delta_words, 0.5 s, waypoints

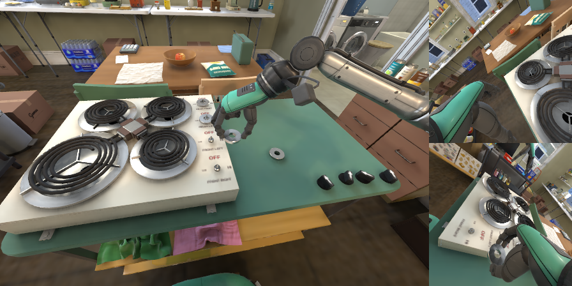R 59 279 299, 0 100 0, -99 0 11, 42, tips 15 16 124, 24 73 125, 6 73 125, -10 42 56, -22 42 51. L -444 169 253, 0 100 0, 17 0 -99, 96, tips 15 12 123, 21 -106 124, 4 -106 125, -13 -107 122, -28 -104 102. Base. Head -10 33. Camera 1193, 3 73 68, 100 -4 0

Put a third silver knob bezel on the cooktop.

R left 54 up 5 away 15 tipaway 1 cw 10 close 15t501515498i499492499m500493498r499501500l500500500 L right 0 tipaway 0 B500500500
